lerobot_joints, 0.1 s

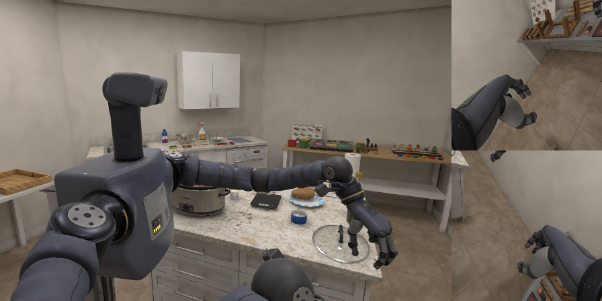R joints 64 69 -53 117 69 -73 30, 521 -290 288, 0 -1 -100, 97 26 0, 22, tips 15 21 124, 15 73 126, 7 43 74, -10 40 66, -21 39 59. L joints 77 19 -58 76 65 -76 8, 652 24 314, 0 0 -100, -74 67 0, 40, tips 15 -19 124, 24 -74 125, 7 -74 125, -10 -40 66, -21 -39 59. Torso joints 864. Base. Camera 404 -604 715, -16 96 -22, 99 17 0
{"right_j1.pos": 63.8, "right_j2.pos": 68.6, "right_j3.pos": -53.1, "right_j4.pos": 116.6, "right_j5.pos": 68.8, "right_j6.pos": -72.9, "right_j7.pos": 29.8, "right_grip.pos": 23, "right_thumb_x.pos": 15.1, "right_thumb_y.pos": 21.4, "right_thumb_z.pos": 124.1, "right_index_x.pos": 15.0, "right_index_y.pos": 72.9, "right_index_z.pos": 125.8, "right_middle_x.pos": 6.6, "right_middle_y.pos": 43.2, "right_middle_z.pos": 74.3, "right_ring_x.pos": -10.0, "right_ring_y.pos": 39.9, "right_ring_z.pos": 65.8, "right_little_x.pos": -21.1, "right_little_y.pos": 39.3, "right_little_z.pos": 59.2, "left_j1.pos": 77.4, "left_j2.pos": 18.6, "left_j3.pos": -58.4, "left_j4.pos": 75.9, "left_j5.pos": 65.2, "left_j6.pos": -76.1, "left_j7.pos": 7.7, "left_grip.pos": 42, "left_thumb_x.pos": 15.2, "left_thumb_y.pos": -19.3, "left_thumb_z.pos": 124.2, "left_index_x.pos": 23.9, "left_index_y.pos": -74.1, "left_index_z.pos": 125.3, "left_middle_x.pos": 6.5, "left_middle_y.pos": -74.2, "left_middle_z.pos": 124.8, "left_ring_x.pos": -9.9, "left_ring_y.pos": -40.1, "left_ring_z.pos": 65.8, "left_little_x.pos": -21.5, "left_little_y.pos": -38.9, "left_little_z.pos": 59.3, "t1.pos": 863.7, "forward.pos": 0.0, "left.pos": 0.0, "turn_left.pos": 0.0}

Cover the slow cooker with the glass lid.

{"right_j1.pos": 63.8, "right_j2.pos": 68.8, "right_j3.pos": -53.1, "right_j4.pos": 117.0, "right_j5.pos": 68.7, "right_j6.pos": -73.0, "right_j7.pos": 30.0, "right_grip.pos": 23, "right_thumb_x.pos": 15.1, "right_thumb_y.pos": 21.5, "right_thumb_z.pos": 124.1, "right_index_x.pos": 14.9, "right_index_y.pos": 72.7, "right_index_z.pos": 125.8, "right_middle_x.pos": 6.6, "right_middle_y.pos": 43.3, "right_middle_z.pos": 74.5, "right_ring_x.pos": -10.0, "right_ring_y.pos": 39.8, "right_ring_z.pos": 65.7, "right_little_x.pos": -21.6, "right_little_y.pos": 39.2, "right_little_z.pos": 58.7, "left_j1.pos": 77.4, "left_j2.pos": 18.8, "left_j3.pos": -58.4, "left_j4.pos": 76.5, "left_j5.pos": 65.2, "left_j6.pos": -76.2, "left_j7.pos": 7.9, "left_grip.pos": 41, "left_thumb_x.pos": 15.1, "left_thumb_y.pos": -19.4, "left_thumb_z.pos": 124.2, "left_index_x.pos": 23.8, "left_index_y.pos": -73.5, "left_index_z.pos": 125.6, "left_middle_x.pos": 6.5, "left_middle_y.pos": -75.0, "left_middle_z.pos": 125.0, "left_ring_x.pos": -9.9, "left_ring_y.pos": -40.1, "left_ring_z.pos": 66.0, "left_little_x.pos": -21.3, "left_little_y.pos": -38.9, "left_little_z.pos": 59.3, "t1.pos": 863.7, "forward.pos": 33.2, "left.pos": 0.7, "turn_left.pos": 2.8}
